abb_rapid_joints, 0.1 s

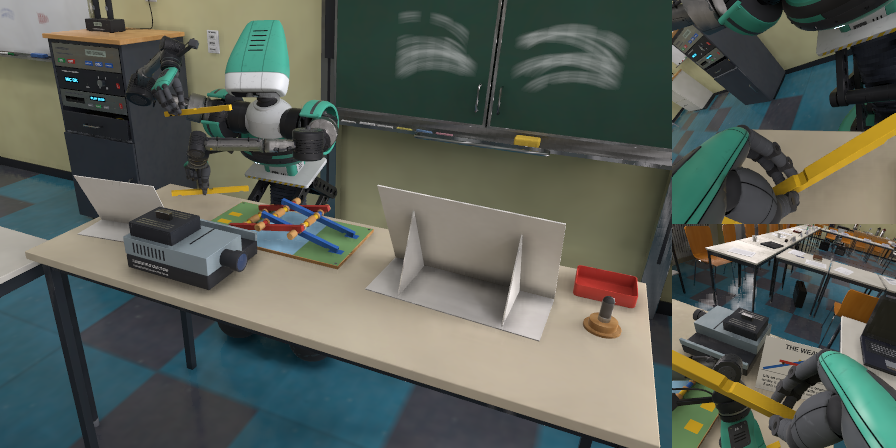R joints 136 53 -70 112 97 -86 74, 484 -88 309, 1 41 -91, 100 0 1, 9, tips 14 34 124, 23 57 125, 6 58 125, -10 43 55, -22 42 51. L joints 114 22 -92 86 135 -80 -78, 454 -42 45, -4 -4 -100, 74 67 -6, 9, tips 15 -34 124, 24 -57 125, 6 -58 125, -10 -42 55, -22 -42 51. Torso joints 112. Base. Camera 1819 1057 715, -83 -37 -42, -42 91 2
T_ROB_R: MoveAbsJ [135.8,52.8,-69.7,112.2,96.7,-86.0,73.8], vmax, fine, tool0;
T_ROB_R: g_MoveTo 8.8;
T_ROB_R: Set_thumb [14.4,33.7,124.2];
T_ROB_R: Set_index [22.9,57.4,124.9];
T_ROB_R: Set_middle [6.0,57.7,124.6];
T_ROB_R: Set_ring [-10.0,43.1,55.4];
T_ROB_R: Set_little [-21.8,42.0,50.8];
T_ROB_L: MoveAbsJ [114.4,22.5,-92.4,86.4,134.9,-80.2,-77.6], vmax, fine, tool0;
T_ROB_L: g_MoveTo 8.7;
T_ROB_L: Set_thumb [14.9,-33.8,124.0];
T_ROB_L: Set_index [23.9,-57.1,125.2];
T_ROB_L: Set_middle [5.9,-58.0,124.6];
T_ROB_L: Set_ring [-10.5,-42.5,55.5];
T_ROB_L: Set_little [-21.9,-41.8,50.6];
Set_torso [111.7];
Set_base [0.0,0.0,0.0];

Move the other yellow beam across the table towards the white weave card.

T_ROB_R: MoveAbsJ [135.7,52.9,-69.7,112.2,96.7,-85.9,73.9], vmax, fine, tool0;
T_ROB_R: g_MoveTo 0.0;
T_ROB_R: Set_thumb [15.5,52.0,118.1];
T_ROB_R: Set_index [20.9,46.7,120.3];
T_ROB_R: Set_middle [5.4,50.7,120.8];
T_ROB_R: Set_ring [-10.2,43.4,55.3];
T_ROB_R: Set_little [-21.4,42.0,50.8];
T_ROB_L: MoveAbsJ [114.0,8.8,-93.1,71.4,134.2,-85.2,-84.3], vmax, fine, tool0;
T_ROB_L: g_MoveTo 0.0;
T_ROB_L: Set_thumb [17.2,-53.2,117.3];
T_ROB_L: Set_index [21.6,-47.7,121.5];
T_ROB_L: Set_middle [5.5,-49.2,120.7];
T_ROB_L: Set_ring [-10.7,-42.8,55.2];
T_ROB_L: Set_little [-21.5,-41.8,50.6];
Set_base [0.1,0.0,0.0];
